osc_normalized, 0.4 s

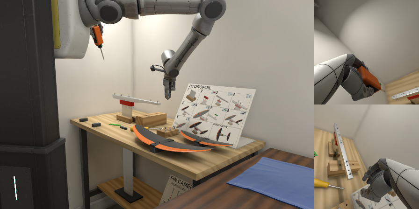R 502 -418 206, 6 0 -100, 100 3 6, 21, tips 16 32 134, 26 70 135, 7 69 135, -11 44 71. L 636 30 554, 38 -10 -92, -82 43 -39, 36, tips 14 -23 134, 25 -74 135, 8 -75 135, -11 -69 131. Base. Camera -829 -554 391, 97 14 -17, 15 -99 0

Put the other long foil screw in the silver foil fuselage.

[-0.215, -0.290, -0.476, 0.000, 0.000, 0.000, 0.59, 0.000, 0.000, 0.000, 0.000, 0.000, 0.000, 0.000, 0.000, 0.000, 0.000, 0.000, 0.000, 0.003, 0.000, -0.002, 0.000, 0.000, 0.000, 0.59, 0.000, 0.000, 0.000, 0.000, 0.000, 0.000, 0.000, 0.000, 0.000, 0.000, 0.000, 0.000, 0.000, 0.000, 0.000]
